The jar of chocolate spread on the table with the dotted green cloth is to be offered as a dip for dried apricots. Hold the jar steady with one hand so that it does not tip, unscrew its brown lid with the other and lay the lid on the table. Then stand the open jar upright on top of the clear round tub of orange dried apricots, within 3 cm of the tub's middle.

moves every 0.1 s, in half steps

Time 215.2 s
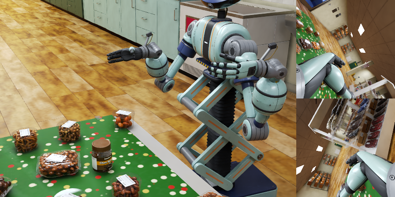C520 R467607686468487406407521529096t515488623i521606624m504606625r487607622e525672772 L563587581410485541542493590096t515512623i521394624m504394625r487393622e614669614

R502498501 L502500501
L498502501500498500500
L492508500499496498500
L479520498498494494500
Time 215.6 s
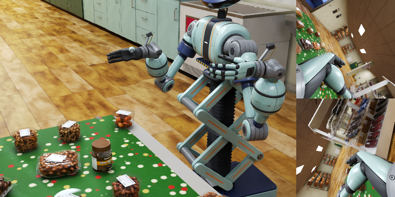C520 R467607686468487406407521529096t515488623i521606624m504606625r487607622e525672773 L561588581409487539540492591096t515512623i521394624m504394625r487393622e614669614

L462534497499490490500
L446548495498486486500
L436558494497482484500
L427564494499480482500
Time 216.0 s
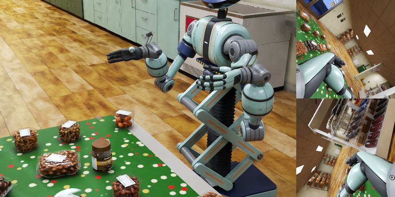C520 R467607686468487406407521529096t515488623i521606624m504606625r487607622e525672773 L547600579404497528529490595096t515512623i521394624m504394625r487393622e613673621

L423566493499478482500
L423566493496478480500
L423564493496478480500
L425564492498476480500
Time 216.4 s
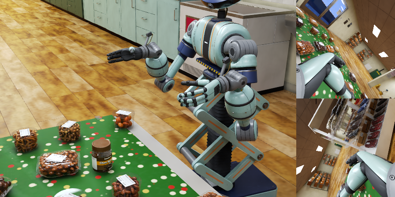C520 R467607686468487406407521529096t515488623i521606624m504606625r487607622e525672772 L530615577402512513511488599096t515512623i521394624m504394625r487393622e609677628

L425564492498476480500
L423566491498478480500
L423566491496478480500
L423566491496478480500e445502520
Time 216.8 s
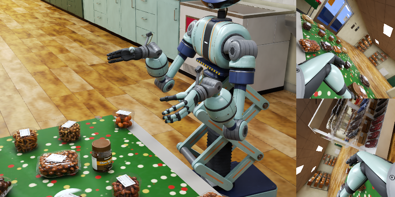C520 R467607686468487406407521529096t515488623i521606624m504606625r487607622e525672772 L512631575404527496493490599096t515512623i521394624m504394625r487393622e598680635

L421564492498478480500e453496509
L421566492499478482500e455490496
L421566492499478482500e449488496
L423566491496478480500e444484487
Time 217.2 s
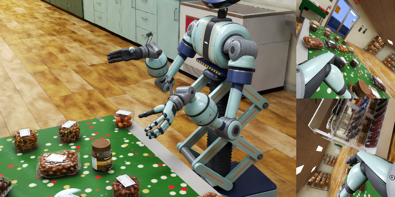C520 R467607686468487406407521529096t515488623i521606624m504606625r487607622e525672773 L497644573410540483478493597096t515512623i521394624m504394625r487393622e590679636

L423562491496478480500e438480489
L429558491497480482500e440476486
L440550494498484486500e447474482
L457536496499488490500e455478488
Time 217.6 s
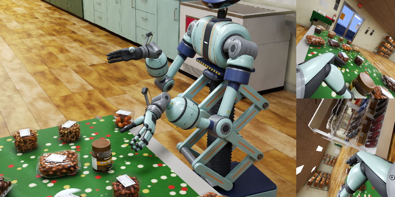C520 R467607686468487406407521529096t515488623i521606624m504606625r487607622e525672773 L480659570420551468463499593096t515512623i521394624m504394625r487393622e580675633

L474522497500494494500
L487512499501496498500
hold
L502498499500500500500
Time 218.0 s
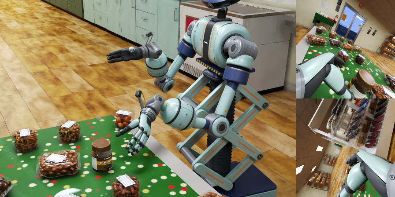C520 R467607686468487406407521529096t515488623i521606624m504606625r487607622e525672773 L477661570422553466460500592096t515512623i521394624m504394625r487393622e576673633

hold
L502498501
hold
hold
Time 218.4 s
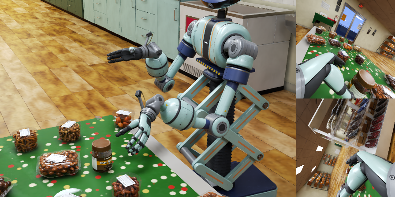C520 R467607686468487406407521529096t515488623i521606624m504606625r487607622e525672773 L477661570422553466460500592096t515512623i521394624m504394625r487393622e576673633

L504498501
hold
hold
hold
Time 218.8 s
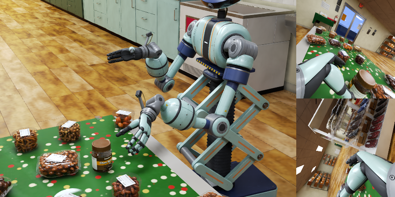C520 R467607686468487406407521529096t515488623i521606624m504606625r487607622e525672773 L477661570422553466460500592096t515512623i521394624m504394625r487393622e576673633

L498504499499500502500
L490510495498500507500
L476524490495500512500
L464534483492500517500
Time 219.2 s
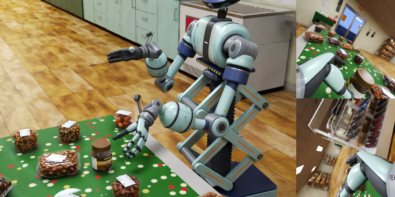C520 R467607686468487406407521529096t515488623i521606624m504606625r487607622e525672773 L473665568419547465460500592096t515512623i521394624m504394625r487393622e576673634

L457538479491502519500
L452536476493502519500e470480484
L455526480496500514500e464470469
L458516479496500507500e455466475
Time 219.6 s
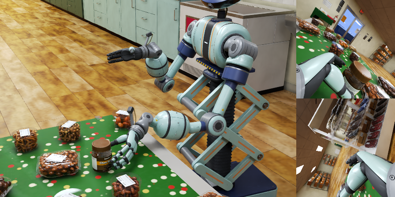C520 R467607686468487406407521529096t515488623i521606624m504606625r487607622e525672773 L464672564414536463460500592096t515512623i521394624m504394625r487393622e572671631

L458508479e444464487
L460504483501500502500t500499501i500501501m500502500r500502500e441462492
L469500488t500495501i500505501m500505500r500505500
L481498491t500492501i500507501m500505500r500505500
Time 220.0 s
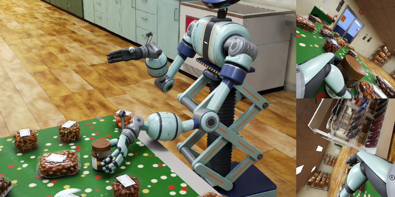C520 R467607686468487406407521529096t515488623i521606624m504606625r487607622e525672772 L454673559414534463460500592096t515509624i521398625m504397625r488397622e564665629

L493498496t500492501i500507501m500505500r500505500
Li500505500m500505500r500505500
Lt500499500i500501500m500501500r500505500
Lt500492501i500504501m500502500r500506500
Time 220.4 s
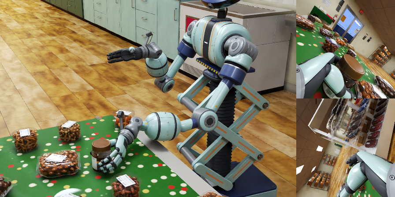C520 R467607686468487406407521529096t515488623i521606624m504606625r487607622e525672772 L453673559414534463460500592085t515502624i521404625m504402625r488402622e563664629

Lt500499500i500501500r500501500
Lt500497500i500504500m500505500r500503500
Lt500503499m500505500r500505500
Li500503500m500505500r500505500
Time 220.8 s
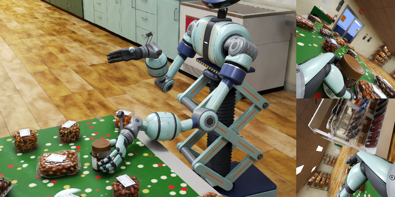C520 R467607686468487406407521529096t515488623i521606624m504606625r487607622e525672772 L453673559414534463460500592078t515500624i521408626m504406625r488408622e563664629

Li500503500m500505500r500505500
Li500504500m500505500r500505500
Lm500505500r500505500
Li500503499m500505500r500505500
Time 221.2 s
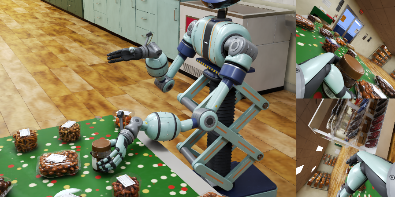C520 R467607686468487406407521529096t515488623i521606624m504606625r487607622e525672773 L453673559414534463460500592075t515502624i521412626m504412625r488414622e563664629

Li500504500m500505500r500505500
Li500504500m500505500r500505500
Li500506500m500505500r500499500
Lm500505500r500498500
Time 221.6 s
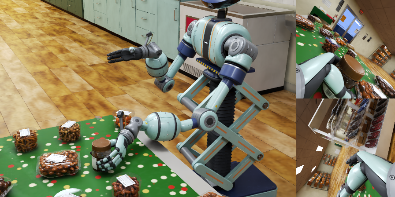C520 R467607686468487406407521529096t515488623i521606624m504606625r487607622e525672773 L453673559414534463460500592070t515502624i521416625m504417625r488417622e563664629

Li500505500m500505500
Li500505500m500505500
Li500505500m500505500
Li500505500m500499500
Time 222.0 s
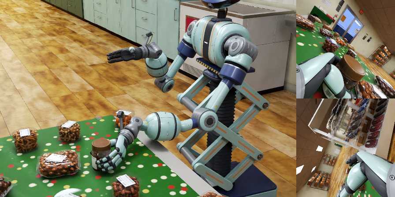C520 R467607686468487406407521529096t515488623i521606624m504606625r487607622e525672773 L453673559414534463460500592065t515502624i521423625m504422626r488415622e563664629

Li500505500
Lt500482501i500506499m500505499r500502500
Lt501463498i500515497m500511498r500504500
Lt503448491i499524493m500515496r500507500
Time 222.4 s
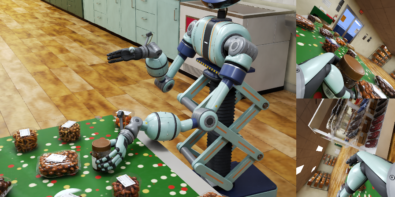C520 R467607686468487406407521529096t515488623i521606624m504606625r487607622e525672773 L453673559414534463460500592055t515493624i521424625m504422626r488417622e563664629

Lt503455491i499527492m500516495r500507499
Lt503459493i499528492m500518495r500508499
Lt503461493
hold
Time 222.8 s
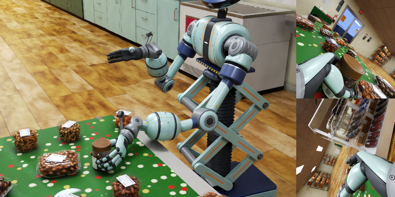C520 R467607686468487406407521529096t515488623i521606624m504606625r487607622e525672773 L453673559414534463460500592052t516491624i520424625m504423625r487418621e563664629

hold
hold
hold
L504496499
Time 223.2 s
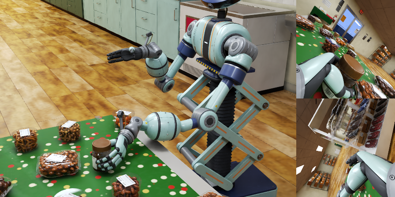C520 R467607686468487406407521529096t515488623i521606624m504606625r487607622e525672773 L453673559414534463460500592052t516491624i520425625m504423625r487418621e563664629

hold
Lt501460493r501507499
hold
hold
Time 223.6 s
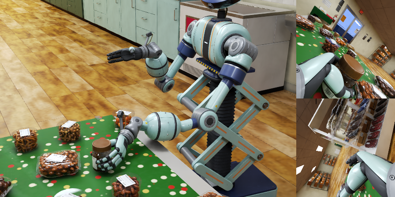C520 R467607686468487406407521529096t515488623i521606624m504606625r487607622e525672773 L453673559414534463460500592052t516491624i520424624m504423625r488418621e563664629

R505500496502498501500t500503501i500497501m500497500r500497500 L502488499
R505500490507498502500t500504501i500498501m500499500r500495500 L505480503
R508502483515496502500t500519504i500490503m500494501 L510466512
R510504476521492502500t500501500i500497500m500498500r500499500 L516462527498502501500
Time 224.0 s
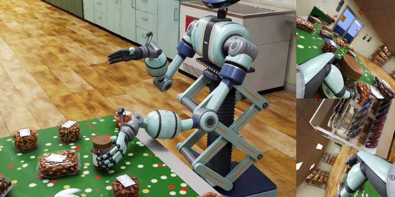C520 R468608683470494405406518528088t515498626i521599626m504603626r488602622e523670772 L454669560414534463461500592052t515491624i520424624m504423625r488418621e563665629

R512506469528488502500t500508502i500497501m500498500r500499500 L525468549499504502500
R513508465532488503500t500518501i500492501m500495500 L536484567499506502500
R512506463533488505500t500496499i500504499m500499500e448458494 L542490580499506502500e539528514
R514506461535486505500t501500500i500502499m500498500 L546490587499508502500e547524503
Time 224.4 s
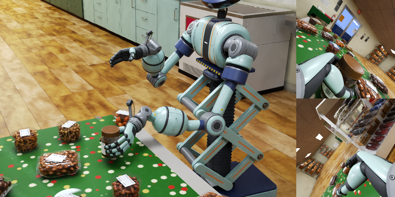C520 R470611675479516404403509523080t515504626i521597627m504599626r488601622e514663771 L461666575412533466464500593052t515491624i520424624m504423625r488418621e572671633

R514506463537486504500t500485497i500507498m500502499 L546490589499508502500e543524513
R514506463535486505500 L544490589499508502500e537524527
R512506463535486505500 L545494591499508502500e535524534
R512506463534486503500 L544498589499508502500e536518523
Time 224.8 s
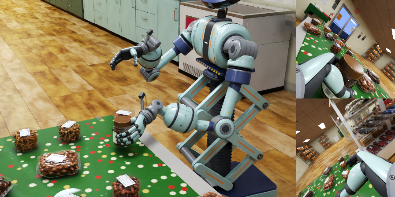C520 R473613668487537408401502515092t515494624i521601625m504601625r488601622e505653766 L469665592410531471469500595052t515491624i520424624m504423625r488418621e584678638

R512506463534486503500 L544504589499508502500t501460492m501517494e538512508
R514506463535486505500e463442473 L544508587499508502500e538512510
R514506463537486504500e458430477 L543512583499506502500e533512522
R512506463535488505500e469436471 L538512574499506502500
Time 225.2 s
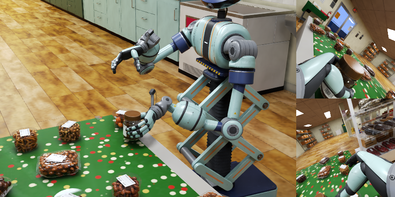C520 R476616659495563422400497504093t515493624i521601625m504601625r488601622e497641760 L479667612408529475475501597052t515491624i520425624m504423625r488418621e595681641

R512504461535488505500e478446460 L529514558
R514506461535486505500e479440464 L519518538501504502500
R512508461534486503500e480434468 L510520520
R512506463535486505500e488436460 L506516507
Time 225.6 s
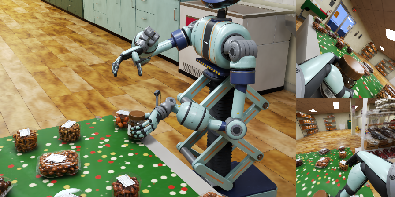C520 R478619651500580441400494493093t515493624i521601625m504601625r488601622e492627752 L483671619407528477477501597052t514491624i520425624m504423625r488418621e600683645

R514508461535486505500e498446449 L503510503
R515508458535488505500 L502502501
R513510459535488505500
R515510458534486503500e511446445
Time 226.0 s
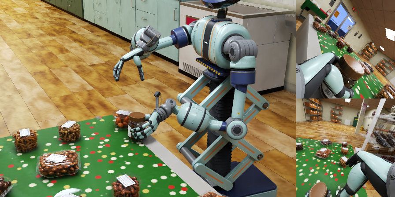C520 R480622643502593464402495481093t515493624i521601625m504601625r488601622e493616740 L483672619407528477477501597052t514491624i520425624m504423625r488418621e601683645

R516514456534486503500e512434449
R517518451533486505500e519426443
R519528449531488506500e528432438
R518536447528490504500e538444435 Le485498500
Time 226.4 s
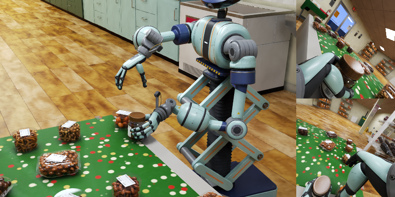C520 R483628632501599489404498471093t515493624i521601625m504601625r488601622e497600728 L483672619407528477477501597052t514491624i520425624m504423625r488418621e601683645

R519544449523490502500e544460435
R518548453517492501500e544480444 L502498501499500498500
R514548463e536504452
R514548469502498501500
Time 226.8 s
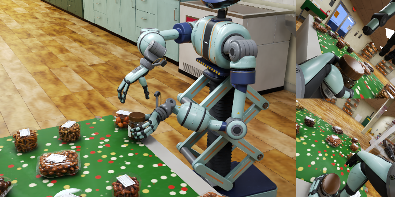C520 R486639623501600500406501467093t515493624i521601625m504601625r488601622e505594716 L483672619407529477477501597052t514491624i520425624m504423625r488418621e601683646

R511540480501500502500
R507524490
R505510496
hold
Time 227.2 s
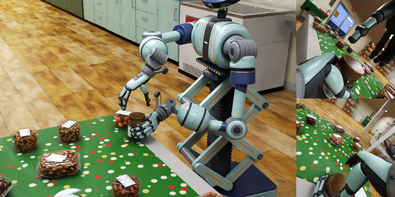C520 R487644620500600500406500467093t515493624i521601625m504601625r488601622e508597713 L483672619407529477477501597052t514491624i520425624m504423625r488418621e601683646

hold
Lt503460493i500527493r500507499
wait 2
R505498503
R506496505
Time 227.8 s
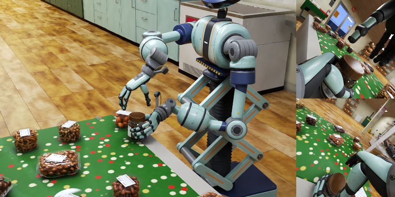C520 R487644620500600500406500467093t515493624i521601625m504601625r488601622e508597713 L483672619407529477477501597052t515491624i521425625m504423625r487418621e601683645

R506496505
hold
hold
R503506503 L502498499501500498500
R503516503 L500500500501500496500
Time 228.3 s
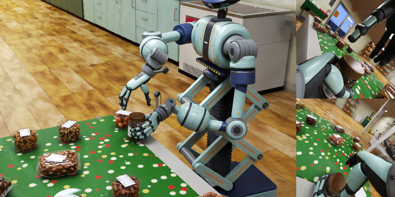C520 R488644621500600500406500467093t515493624i521601625m504601625r488601622e508597713 L483672619407529478477501597052t515491624i521425625m504423625r487418621e601683645

R502530506 L500502500501500496500
R500540508t500503500i500498500m500497500r500498500 L501504502501500496500
R502542508t500507500i500495500m500494500r500495500
R502538506m500494501 L502500501
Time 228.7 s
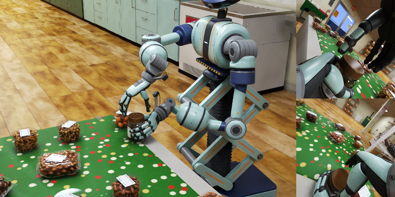C520 R487652622500600500406500467087t515496624i521598626m504598625r488599622e507602714 L482673619408532478477501597052t515491624i521425625m504423625r487418621e600683646

R503528503t500506500i500496500m500494501r500495500
R502520501t500506500i500496500m500494500r500495500
Rt500507500i500495500r500495500
Rt500506500i500496500m500495500r500495500
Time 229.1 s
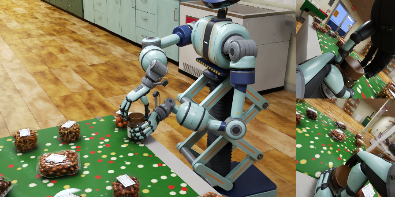C520 R487657622500600500406500467073t515504624i521592625m504591625r488593622e507605714 L482673619408532478477501597052t516491624i521425625m504423625r487418621e600683646

R503498503t500506500i500496500m500495500r500495500
Rt500505500i500495500m500495500r500495500
Rt500505500m500499500r500495500
R502498501t500501500i500499500r500495500
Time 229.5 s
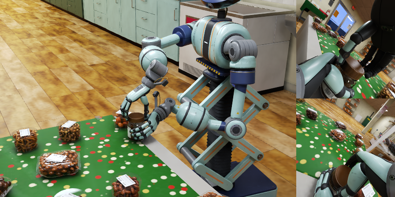C520 R487657622500600500406500467065t515508624i521589625m504587625r488587622e507605714 L482673619408532478477501597052t516491624i521425625m504423625r487418621e600683646

R502498501500498500500t501519498i500491500m500495499
R502498501500488500500t502536493i500481499m500489498
R502498501500476500500t504548487i499473497m500485498e489498512
R502498501500458500500t503546487
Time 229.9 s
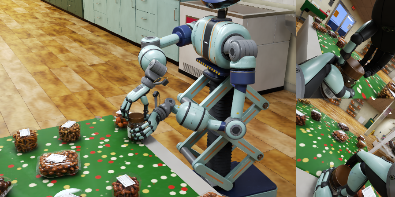C520 R487657622500600500409500459061t516511624i521588625m503587625r488583622e506604716 L482673619408533478477501597052t516491624i521425625m504423625r487419621e600683646

R502498501500442500500t503547486i500470496m501483498r500497500
R502498501500428500500t503546485m501483497
R502498501500418500500e474506539
R502498501498420501500
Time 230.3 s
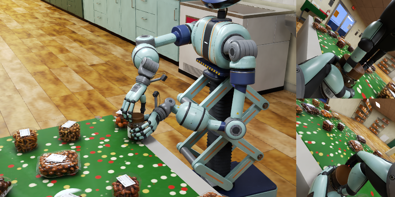C520 R487657622500600501441501419061t514512624i522588625m504587625r488581622e499604725 L482673619408533478477501597052t516491624i521425625m504423625r487419621e600683646

R502498501498428499500
R504498501498434499500e498512501
R504498501500436500500e507506490
R504498501498436501500e513514482 Lt500460492m501518494
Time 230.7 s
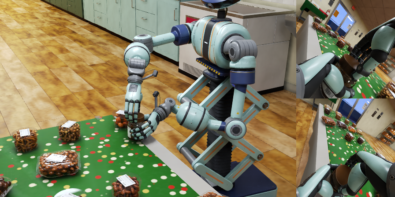C520 R487657622500600501488501401061t514512624i522588625m504587625r488581622e497605728 L482673619408532478477501597052t516491624i521425625m504423625r487419621e600683646

R504498501498436501500
R505498503500434500500t504538491i499476498m501486498
R507498504500438500500t501515499i499491500m500495500e544508442
R510496505500446500500t499500500i500501500m499500500
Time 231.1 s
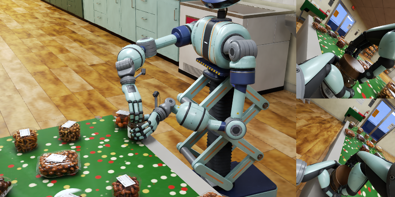C520 R487657622500600500535500406062t514511624i522588625m504587625r488581622e502607721 L482673619408532478477501597052t515490624i521425625m505423625r487418621e600683645

R510496507500466500500t500499500m500501500r500501500
R509498508500488500500i500501500r500502500
R506498507500512500500t501501500i500501500m500501500
R506498505500530500500t501499500i500503500m500503500r500503500
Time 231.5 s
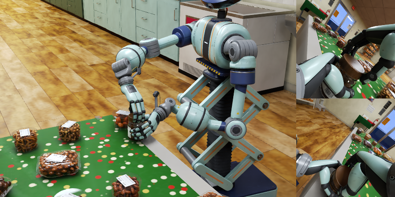C520 R487657622500600500545500411066t513508624i522590625m504589625r488582622e504607718 L482673619408532478477501597052t515491624i521425625m505423625r487418621e600683646

R503498503501548502500t502496500i500506500m500507500r500507500
R502498501501560502500t502490499i500509500m500509500r500510500
R502498501498564501500t502488500m500510500r500512500
R505498503500564500500t501491500i499508500m500507500r500509500
